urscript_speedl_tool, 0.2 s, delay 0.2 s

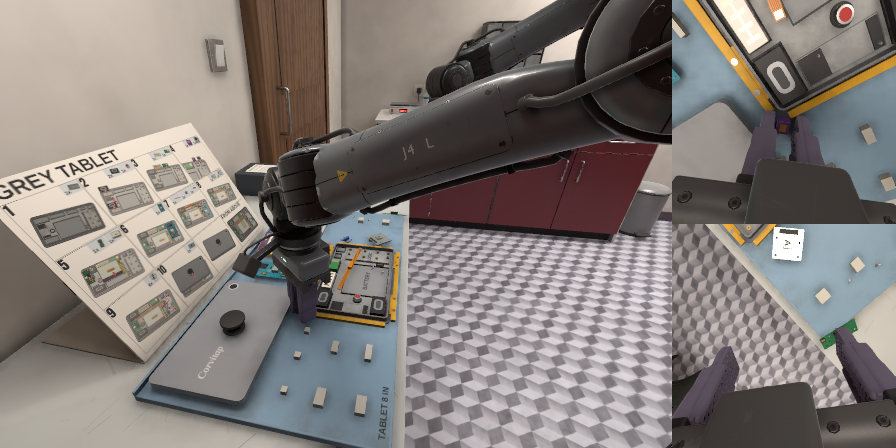R 200 251 710, -19 96 -19, -71 0 70, 94. L -58 366 394, 0 100 -1, 59 0 -81, 18. Base. Camera 395, -1 47 88, 100 1 0

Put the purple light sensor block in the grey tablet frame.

speedl(in_tool([0.000, 0.000, 0.000, 0.00, 0.00, 0.00]), a=5) # right
rq_move(0) # right
speedl(in_tool([0.000, 0.000, 0.000, 0.00, 0.00, 0.00]), a=5) # left
rq_move(217) # left
set_base([0.000, 0.000, 0.00])
